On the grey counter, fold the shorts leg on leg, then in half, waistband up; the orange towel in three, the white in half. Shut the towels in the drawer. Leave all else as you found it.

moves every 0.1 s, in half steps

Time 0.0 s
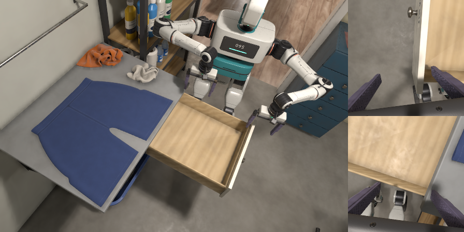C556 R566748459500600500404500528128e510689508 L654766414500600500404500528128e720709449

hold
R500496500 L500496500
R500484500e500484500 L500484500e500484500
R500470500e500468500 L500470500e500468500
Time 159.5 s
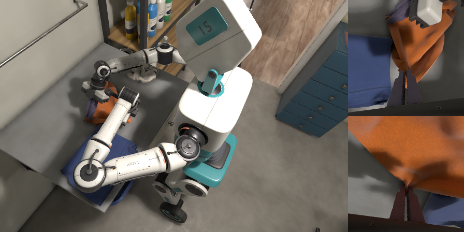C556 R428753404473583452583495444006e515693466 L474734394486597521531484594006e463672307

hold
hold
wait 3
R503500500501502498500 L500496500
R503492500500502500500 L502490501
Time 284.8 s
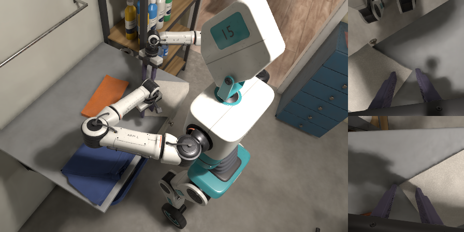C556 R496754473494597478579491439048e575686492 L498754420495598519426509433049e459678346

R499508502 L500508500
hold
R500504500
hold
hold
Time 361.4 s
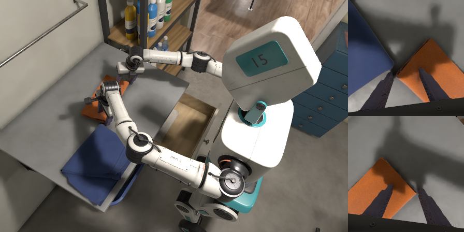C556 R464752466472595516591521535066e558692457 L446752407478597508444480580066e496679335

R501510498 L500510500
R501508498 L500510500
R500506500 L500508500
hold
hold
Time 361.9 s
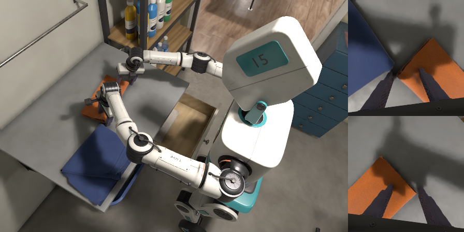C556 R464753465472595516591521535065e558693456 L446754407478597508444480580065e496680336

hold
L499506502
R499506502
hold
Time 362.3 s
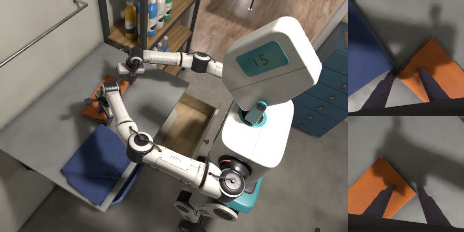C556 R464753465472595516591521535065e558693456 L446754407478597508444481580066e497680336

R499506502500500500493 L499508502500502500493
hold
hold
hold
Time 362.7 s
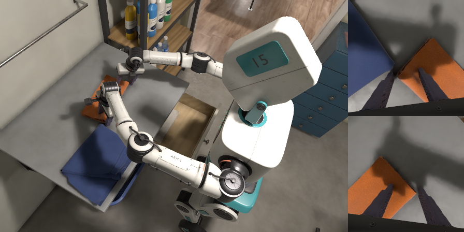C556 R464753465473595516592521535058e557693456 L447754407478597508444481581059e497680336

L497506500
R499506502
R499506502500500500494 L497506500502498501494
R497506500 L496506502
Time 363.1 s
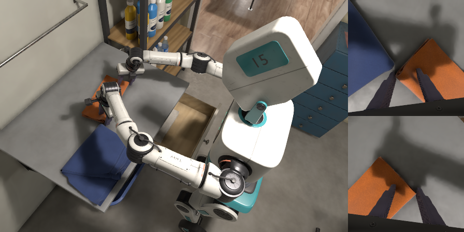C556 R464754466473595516592520535052e557693456 L446754407478597508444481580053e497680336

R494504498500498500493 L495506504500500500493
R491506498 L494506505
R493504500499500502494 L495504506502500501494
R491504498 L494504508
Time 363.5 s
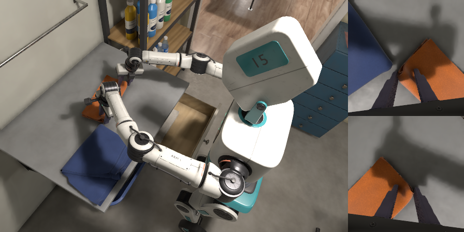C556 R463754465473595516591521535040e557693455 L446754408478597508444480580040e497680337

R493504500500500500494 L494504505500500500494
R491504498 L494506505
R494502498500500500494 L496504505499500502494
R494504498 L496504505
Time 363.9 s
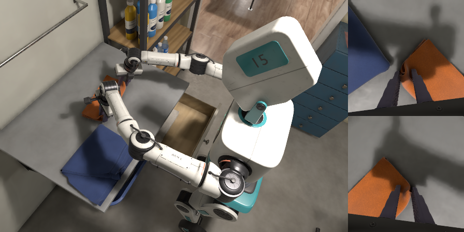C556 R462754465472595515591521535028e555692453 L445754409477597508444480580028e498681339

R494504501500500500494 L496506505500500500494
R493504500 L496506505
R496506499500502500494 L496506505498500499493
R496504499 L496506505
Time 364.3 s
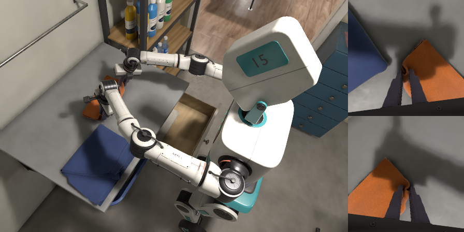C556 R461754464472595515591521535017e555692451 L444754410477597508444480580016e499681341

R494506501501500498493 L495508504500500500494
R493506500 L495508504
R496506499500500500495 L496508502498500499495
R494506501 L496508505
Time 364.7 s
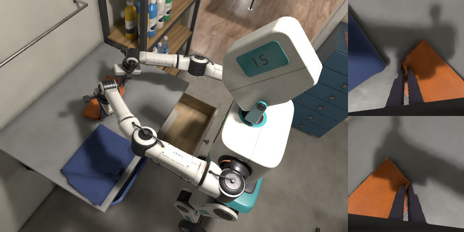C556 R460754464472595515591521535008e553691449 L444754411477597509444480580009e500682343

R494506501 L496508505498500499495
R493506500 L495508504500500500495
hold
L498508503
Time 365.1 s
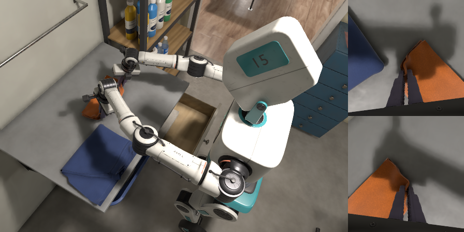C556 R459754464472595515591521535008e552690447 L443754412477597509444480580007e500682344

R497506500
L499510502
hold
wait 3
L500510500498500499500
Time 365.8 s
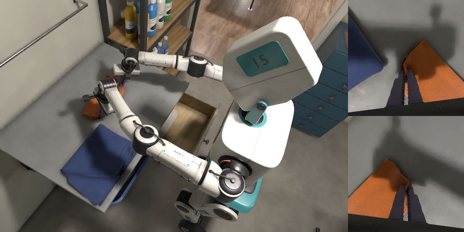C556 R459754464472595516591521535008e552690447 L443754412477597509444480580007e501682345

hold
hold
hold
L499506502500502500500
R497502500498500499500 L499502502
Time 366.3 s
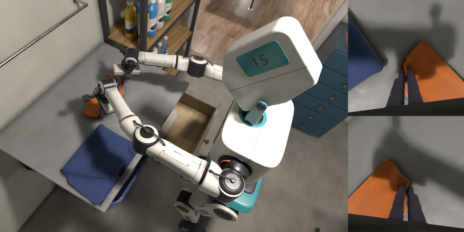C556 R459754464472595515591521535008e552690447 L443754412477597509444480581007e501682344

R498496499497502500500 L500498500502502501500
R500490500496502502500 L500492500503504500500
R503484500496502502500 L503484500503504500500
R503480500498502503500 L503480500504504501500
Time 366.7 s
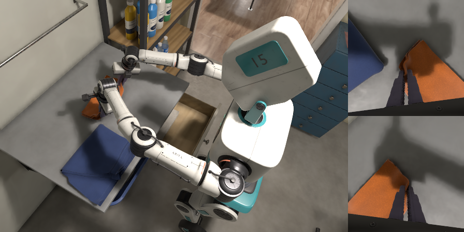C556 R459751463471595513592523533008e553690449 L443751412477597511447478582007e499681342

R504478498496502505500 L503476500504504501500
R504478498495502504500 L504476501504504501500
R504478498495502504500 L507476500504504501500
R505476496495502504500 L507476498506506502500
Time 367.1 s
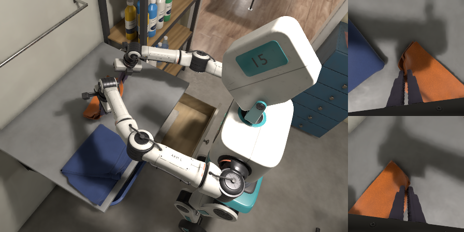C556 R460746463469594511591527531008e556689454 L444746412476596515449475582007e497678337

R511472498495504504500 L508474499506506502500
R515470496495504504500 L513472500504506501500
R520470497495502504500 L516468499504506501500
R521470495495502504500 L517468497506506502500
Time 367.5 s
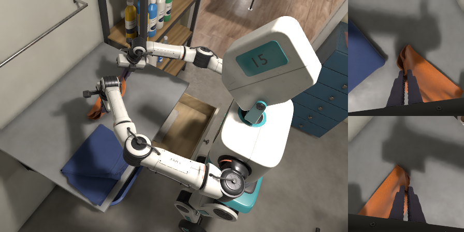C556 R464739462466594508591531528008e560688460 L447740411476595520453471583007e495674331

R526470495495504504500 L521470495506506502500
R529470494495504504500 L524470495506506502500
R532474497493502502500 L527474497504506501500
R537476497493502502500 L530476497504506501500
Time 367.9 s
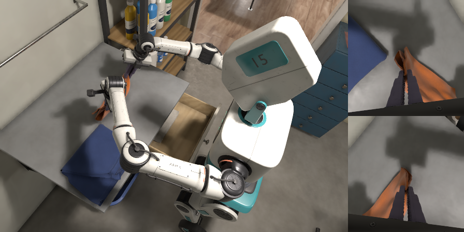C556 R470733461464593505591534524008e566688468 L453733411475594525457467584007e494671324

R547480497496502502500 L537478497504504501500
R555480496496502502500 L546480499504504501500
R564480495495502504500 L554480500504506501500
R570480497495502504500 L559480501504506501500
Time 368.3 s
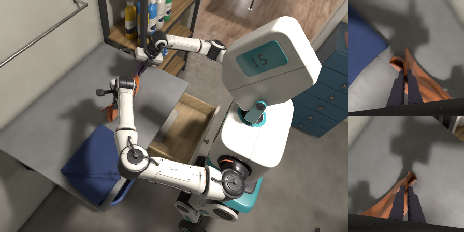C556 R483728460461592503590538522008e576690477 L464729411475592529461463584007e493668318

R572484496496502502500 L560484502503504500500
R570486497494502501500 L559486501503504500500
R565490496 L557490500503504500500
R564494495497502500500 L556494499
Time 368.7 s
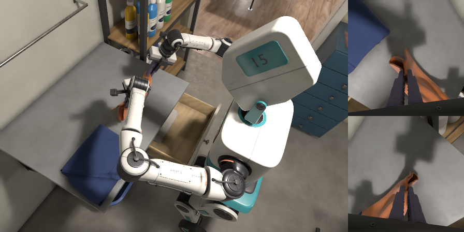C556 R498725460460591501590539520008e589691485 L477726411475592531463461584007e493665315

R562496494e549512518 L556496499
R561496495 L556496499
R560498497 L554496498
R558498496 L551498498
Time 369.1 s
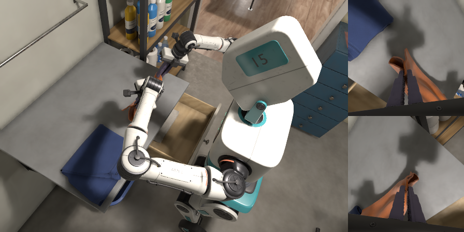C556 R512725459459591501590540519008e600693489 L489725411476592531463461584007e494663315

R554498495 L548498498
R548498496 L544498498502502501500e507482508
R538498496 L534498498e505486504
R525500496 L524500498500500500500
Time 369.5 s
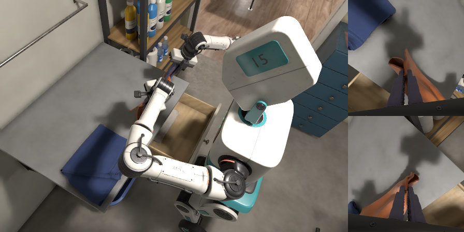C556 R522724458459591501590540519008e609692491 L498725410475591532463461584007e495660316

R511500498 L513500500
hold
L500500500
R500500500
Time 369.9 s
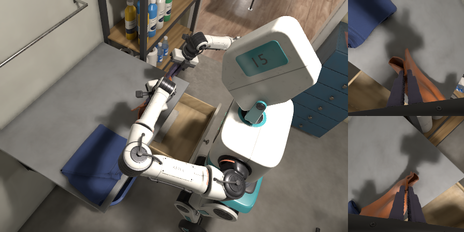C556 R523724458460591501590539519008e610692491 L499725410475592531463461584007e495660317

hold
hold
hold
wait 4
R511500496501500498500 L511500496
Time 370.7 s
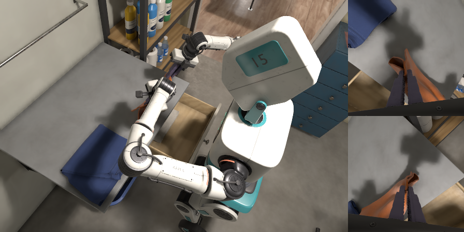C556 R523724458460592501590539519008e610692491 L499725410475592531463461584007e495660317

R524500491500500497500 L524500491498502499500
R538500486501500496500 L535500486497502498500
R547502483499498494500 L545502483495502496500
R553502479500498493500 L553502479495500496500
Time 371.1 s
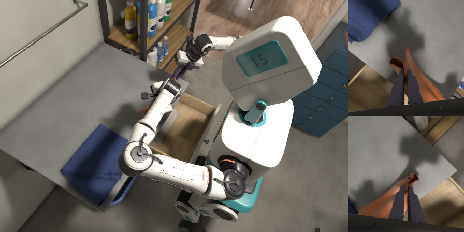C556 R530724455462593501591537520008e614691492 L506725408477593530463463585007e495659317

R557504477499500492500 L557502477494502495500
R554504478499500492500 L554504478492502497500
R550506480500498490500 L550506480492502497500
R546508482500498490500 L546506482492502494500
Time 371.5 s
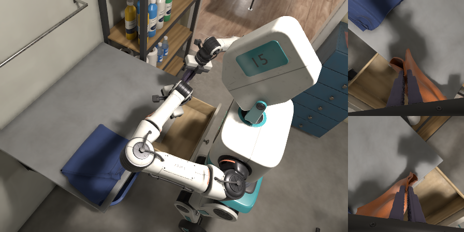C556 R542726451468595501593531521008e619690493 L518726403480595526463468587007e496657319

R543508482499500492500 L543506482492502494500
R543514482500500490500 L543512482492500494500
R542522484500500490500 L542520484492500494500
R537530483500500490500 L539530484492500494500e503504517
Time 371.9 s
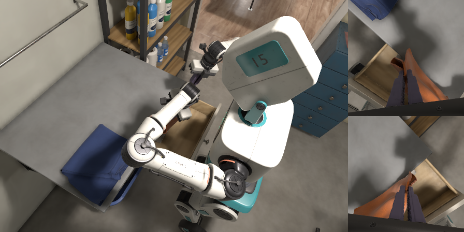C556 R552729447474597501595525521007e622690493 L527729399484597520462475589007e497657323

R537534483498500489500 L536536485492500494500e503506520
R533536485498500489500 L532536487492500494500
R526538489499500492500 L527540487492500494500
R518540493499500492500 L517540490493500492500
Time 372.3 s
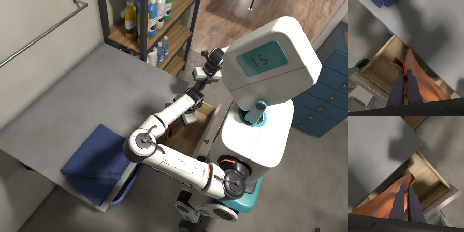C556 R559737444481598501596518521007e624692493 L535737396488598515460482590007e497660327

R512540497 L510540493495502494500
R507542498500500497500 L507542498
R505544496 L506546499
R504546498 L502548497
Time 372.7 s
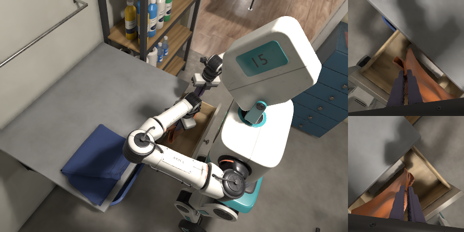C556 R561746443484599500597515521007e626695492 L536747395491599513461485591007e496665330

R503548500 L502548497
R500546500 L501544498
R500540500 L500540500
R500534500 L499534502
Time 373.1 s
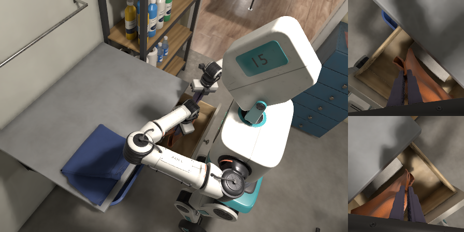C556 R561757443485599500597515521007e629698491 L537757395491599513461485591007e496671331

R499526502500500503500 L499528502502500501500
R496522502501500506500 L496522502502500504500
R492520504501500506500 L492520504505500504500
R487518508501500506500 L488518506505500504500e500502500
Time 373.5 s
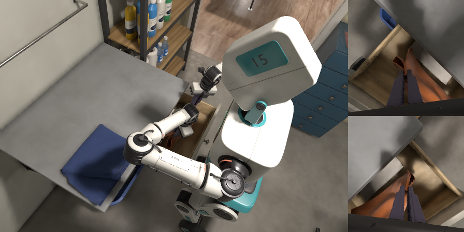C556 R560762443481598501596518521007e631699491 L536762396489598515461482590007e496674332

R484516508501500506500 L485516506505500504500
R486514509501500506500 L484512508505500504500
R486510509501500506500 L484510508505500504500
R485508506500500507500 L484508508505500504500
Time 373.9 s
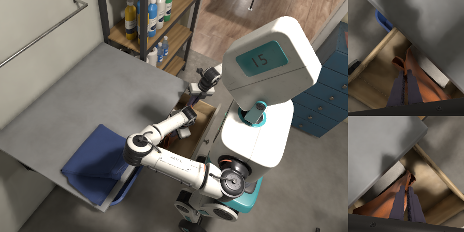C556 R557765445477597501595522521007e632700491 L532765397486597519461477589007e495675331

R485506506500500507500 L485508506505500504500
R487506508501500506500 L487506508505500504500
R487504508501500506500 L487504508505500504500
R485504506500500507500 L487504508505500504500
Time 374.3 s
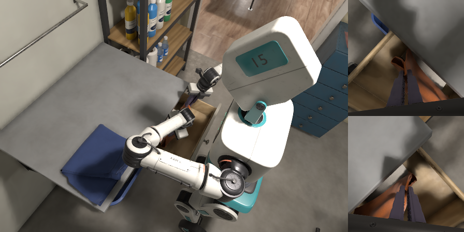C556 R554767447473596501594526521007e633700490 L529767399484596522462474589007e495676330

R485502506500500507500 L484502508506500505500
R485502506501500506500e500492503 L485502506505500504500
R488502506501500506500e499490502 L488502506505500504500
R491500506e503498500 L491500506
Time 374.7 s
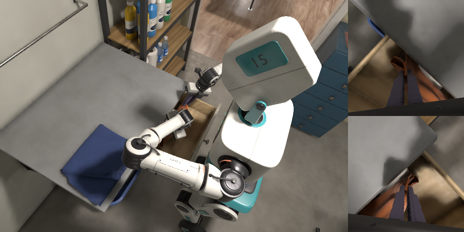C556 R551767448469595502593530521007e633699491 L526767401481595525462469587007e494677329

R495498504 L494500505503500502500
R496500502499500502500 L496500502
R497500500
hold
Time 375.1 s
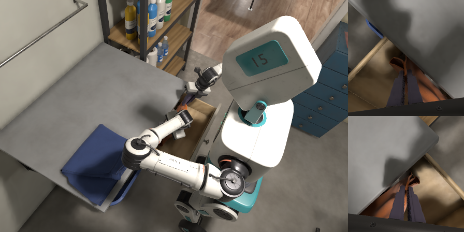C556 R550767449468595501593531521007e633699490 L525767401480594526463468587007e494677329

hold
hold
hold
hold
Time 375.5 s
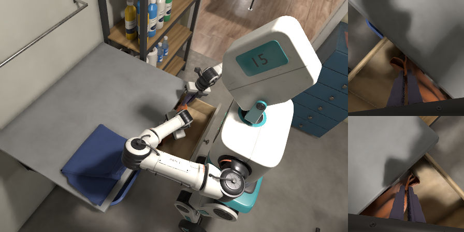C556 R550767449468595501593531521007e634699490 L525767401480594526463468587007e494677329

hold
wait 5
R500502500 L500502500
R500504500 L500504500
R500508500 L500506500
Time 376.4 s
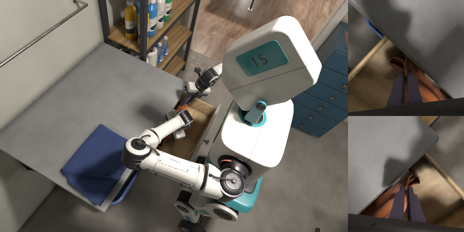C556 R550768449468595501593531521007e634699490 L525768401480595526463468587007e494677329

R501510498 L500508500
R501510498 L502510501
R501510498 L503510500
R502512497 L504512498
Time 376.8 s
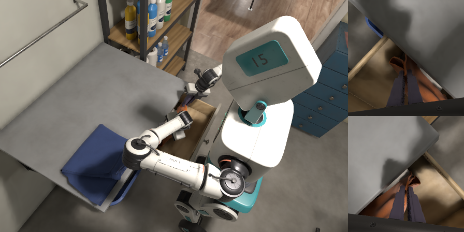C556 R550770449468595501593531521007e634700490 L526770401480594526463468587007e495678330

R502514497 L504512498499500502500
R504514498 L504512498
R507512498500502497500 L505514496497500498500
R511512496501502496500 L510514493495502496500
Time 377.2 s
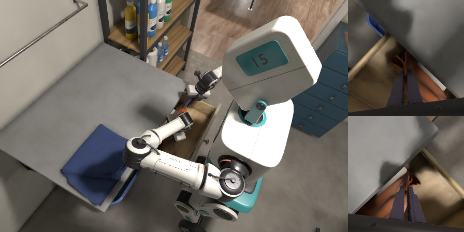C556 R551773448469595501593530521007e634701490 L527773400480595524462470588007e495680331

R513514492500500493500 L515514494495502496500
R517516490499498492500 L516514492495500496500
R517516490500500493500 L517514490494500495500
R517514490500500493500 L517514490494500495500
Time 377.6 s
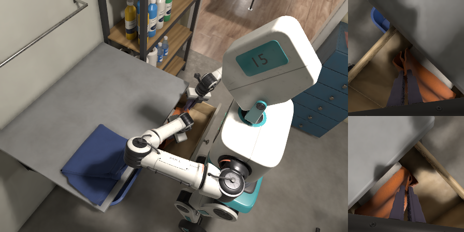C556 R555776446474597501595525521007e632703490 L530776399484597520462475589007e495682333

R517514490499500492500 L519516491494500495500
R519516491499500492500 L519516491494500495500
R519518491499500492500 L517516490492500494500
R517518490500500490500 L517518490492500494500
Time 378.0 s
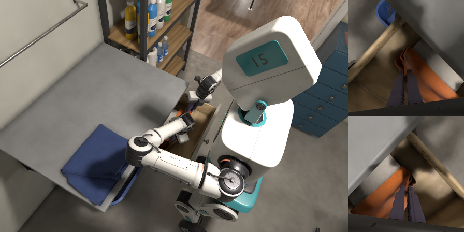C556 R558780444480598501596520521007e631705489 L534780397487598515461481590007e496685335

R517518490500500490500 L517518490492500494500
R519516491499500492500 L518518489492500494500
R519516491499500492500 L518518489492500494500
R517518490502500491500 L517518490492500494500
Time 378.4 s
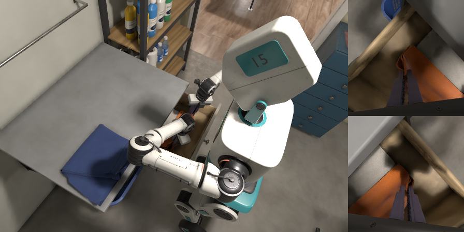C556 R563784442487599500597513521007e630707489 L538784394491599510460487591007e497688337

R517518490500500490500 L517516490492500494500
R516516492500500490500 L517516490492500494500
R516516492500500490500 L516516492494500495500
R516516492499500492500 L516516492494500495500
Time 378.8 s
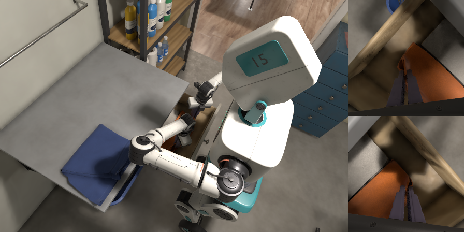C556 R566787440494600501598506521007e627710488 L542787393495600505460494591007e498690338

R516516492499500492500 L517516490492500494500
R516514492500500493500 L516514492492500494500
R513512492500500493500 L512512494495500494500
R509510494499500494500 L509510494496500495500
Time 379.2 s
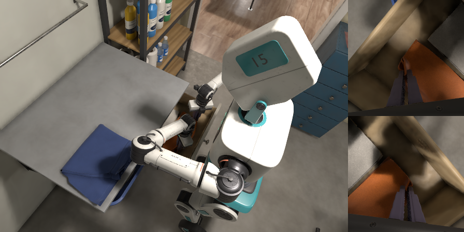C556 R570791439499600500598500521007e626712487 L545791391500600500460500591007e499693340

R505508496499500494500 L505508496497500498500
R504504498
hold
hold
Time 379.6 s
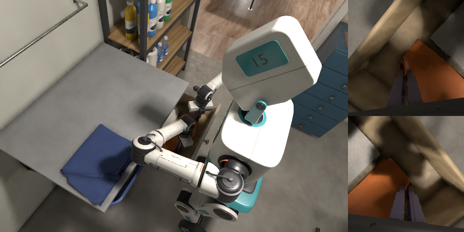C556 R570792438502600500598498521007e625713487 L546792391501600499460501591007e499694340

hold
L501500498498502499500
R500500500500498500500 L501500498498502499509
R502500501500496497500 L501502498497504498500
R502502501500494497505 L501502498497506498510
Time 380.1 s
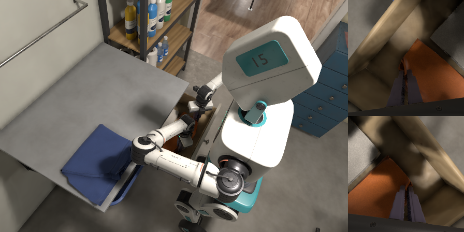C556 R571792438502600500597498522007e625713487 L546792390501600498461503592009e500694340

R502502501500494497500 L501502498498506499503
R504502501500494497510 L501502496498506499500
R504502501500492497500 L501502496497508498500
R504502501500492497503 L501502496498506496503e500494503
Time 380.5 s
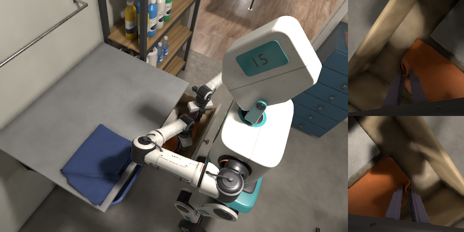C556 R571792438504600500596496527017e625713487 L546792389503600496466505594014e500694340

R506500502500496497500 L502502494498504496500
R508500503501500496500 L503500492497502498510
R509502502501500496500 L503502490497500498500
R509504502500500497505 L503502490497500498503
